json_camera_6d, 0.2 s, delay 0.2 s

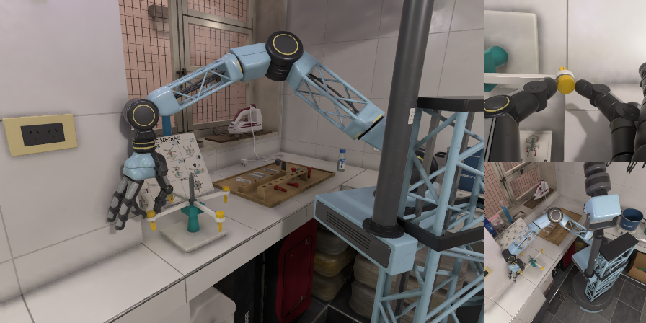R -271 139 825, 0 96 28, -72 19 -67, 22, tips 0 -22 175, 30 100 175, 0 23 179, -30 100 175. Base. Camera 503, 1 -96 -27
{"arm": {"position": [-0.271, 0.139, 0.825], "rotation": [0.694, 0.202, -0.691, -0.720, 0.192, -0.667], "gripper": 0.022, "thumb": [0.000, -0.022, 0.175], "index": [0.030, 0.100, 0.175], "middle": [0.000, 0.023, 0.179], "ring": [-0.030, 0.100, 0.175]}, "base": [0.000, 0.000, 0.000]}

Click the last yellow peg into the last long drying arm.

{"arm": {"position": [-0.271, 0.124, 0.821], "rotation": [0.694, 0.202, -0.691, -0.720, 0.191, -0.668], "gripper": 0.036, "thumb": [0.000, -0.032, 0.175], "index": [0.030, 0.113, 0.167], "middle": [0.000, 0.030, 0.177], "ring": [-0.030, 0.113, 0.167]}, "base": [0.000, 0.000, 0.000]}
